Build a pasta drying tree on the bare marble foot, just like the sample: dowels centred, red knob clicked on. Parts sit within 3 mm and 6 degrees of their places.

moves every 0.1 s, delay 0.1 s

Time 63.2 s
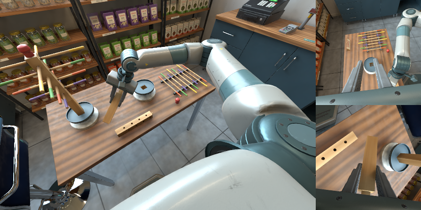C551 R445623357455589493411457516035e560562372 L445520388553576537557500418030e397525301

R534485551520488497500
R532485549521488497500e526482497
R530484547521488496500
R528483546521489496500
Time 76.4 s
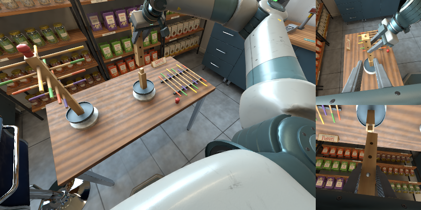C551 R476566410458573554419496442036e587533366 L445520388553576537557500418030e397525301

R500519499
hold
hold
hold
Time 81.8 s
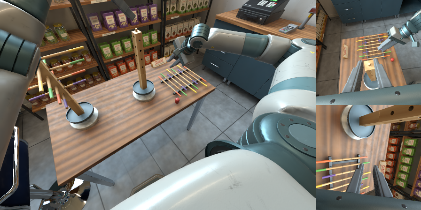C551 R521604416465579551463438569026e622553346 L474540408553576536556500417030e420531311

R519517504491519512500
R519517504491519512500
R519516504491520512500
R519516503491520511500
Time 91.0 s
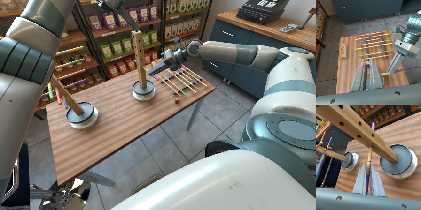C551 R487603394419558508555571543009e618561349 L478553411553577536556500417009e422539312

R487498515
R494498507501500500500
hold
hold
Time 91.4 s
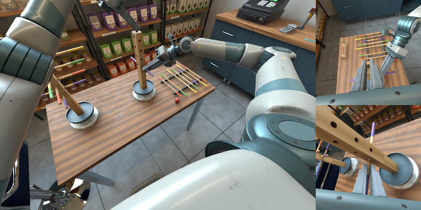C551 R482603401419558509556571543009e611562354 L478553411553577536556500417009e422539312

hold
R499499498500500500517
hold
hold
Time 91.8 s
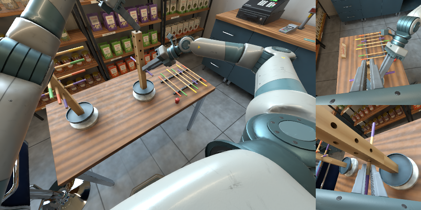C551 R481603401419558509556571543026e611563354 L478553411553577536556500417009e422539312

hold
R501497498
R509488498
R519478498
R529474499502501499500
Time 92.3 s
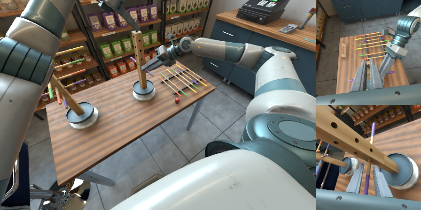C551 R482603401419558509556571543026e611562354 L478553411553577536556500417009e422539312

R536478502503501498500
R544492509505501496500
R552506518507501494500
R557521525509502491500
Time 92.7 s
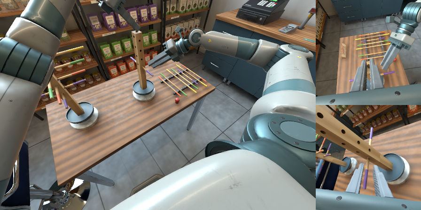C551 R496596403421560512558568545026e621558347 L478553411553577536556500417009e422539313

R559529528510502490500
R558532529511502489500e515496486
R558534530512502488500
R558533530512502486500
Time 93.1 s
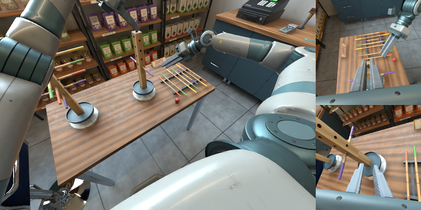C551 R513604411427566520565557550026e626557342 L478553411553577536556500417009e422539312

R559533530512503485500
R560532529511502484500
R561531529511502484500
R562529528510501484500
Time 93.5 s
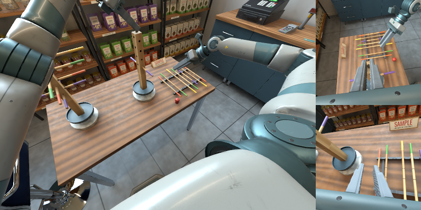C551 R533616422439573531574538555026e630556337 L478553411553577536556500417009e422539313

R562528527510501484500
R562529527509501484500
R561530527508501485500
R554533526507501486500
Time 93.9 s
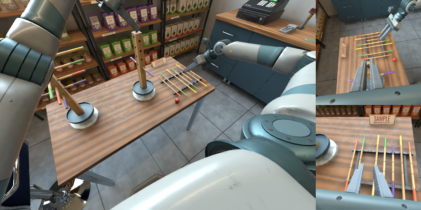C551 R555627432454579540580517558026e632557335 L478553411553577536556500417009e422539312

R544534524506501488500
R527533519
R512528514503500495500e488510512
R501518507
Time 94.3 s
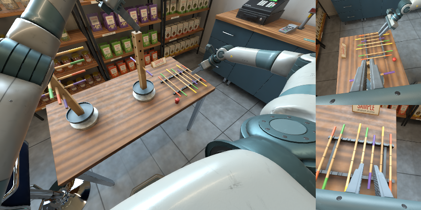C551 R571639441465582546581502558026e631559336 L478553411553577536556500417009e421539312

hold
hold
R499499498500501500500
hold
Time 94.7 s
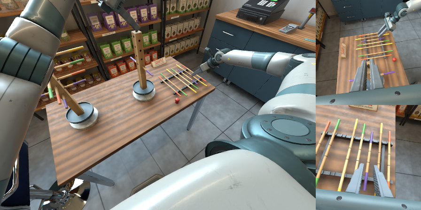C551 R571643443467582547581500558026e629560338 L478553411553577536556500417009e422539312

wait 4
R500498499
R500497499
hold
hold
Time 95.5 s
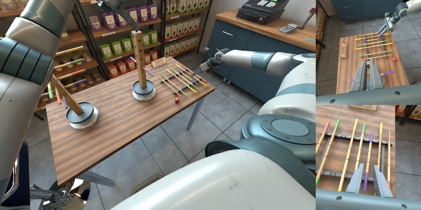C551 R571643443467582547582500558026e629560338 L478553411553577536556500417009e422539312

R497509502
R494520505
R492531507
R494534507
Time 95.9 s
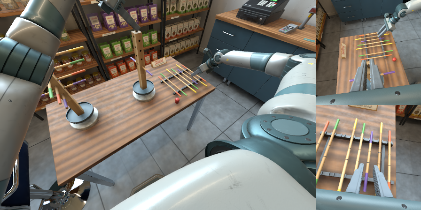C551 R571646444467582547582500558026e628561339 L478553411553577536556500417009e422539313

R495531505
R498525502
R498515500
hold
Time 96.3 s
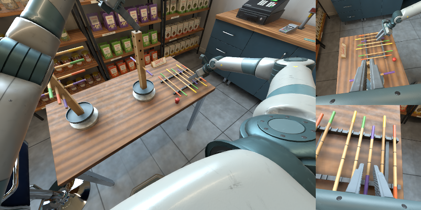C551 R569657446467582547582500558026e623567343 L478553411553577536556500417009e422539312

hold
hold
hold
R499498499500500500474
hold
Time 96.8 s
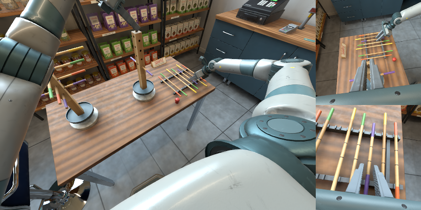C551 R569659446467582547582500558026e623568343 L478553411553577536556500417009e422539312

hold
hold
R500492499
R500481499
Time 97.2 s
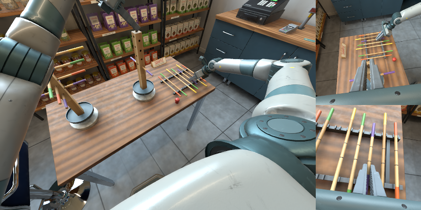C551 R569659446467582547582500558008e623568343 L478553411553577536556500417009e422539312

R499470499502498500500
R497464499504494500500
R493462501506489499500
R487459504508483499500
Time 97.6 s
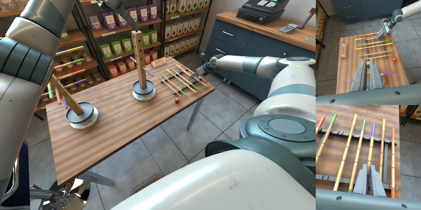C551 R569652446466581547580499560008e625565342 L478553411553577536556500417009e422539312

R480458506510480498500
R476460506511479498500
R473464505512479498500
R471468503511479498500
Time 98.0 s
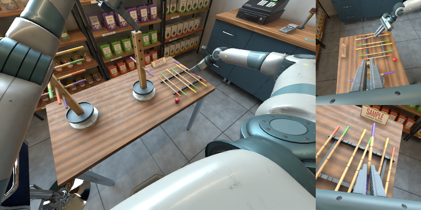C551 R563638448458577548566490575008e626562341 L478553411553577536556500417009e422539312

R470470502511478498500
R470472501511478498500
R470474499512478498500
R471475498512479499500e490501509
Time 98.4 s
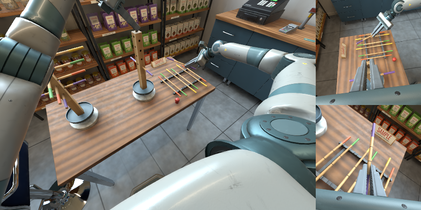C551 R554628450448572545545478587008e624563343 L478553411553577536556500417009e422539312

R472475497512479499500
R473475496512479499500
R473476496512479499500
R474476495512479499500
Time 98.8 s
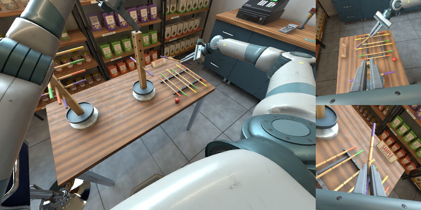C551 R544620450438567541522465591008e622563345 L478553411553577536556500417009e422539312

R476476496512479499500
R477476495512479499500
R478476496512479499500
R478476496512479499500
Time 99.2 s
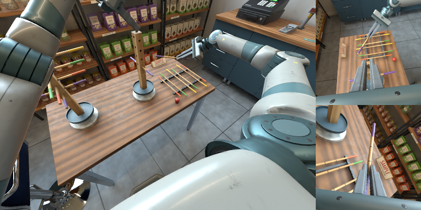C551 R536613449430563533498452588008e618564348 L478553411553577536556500417009e422539312

R478476496512479499500
R478477496512479499500
R477478494512479499500
R476479493513479499500
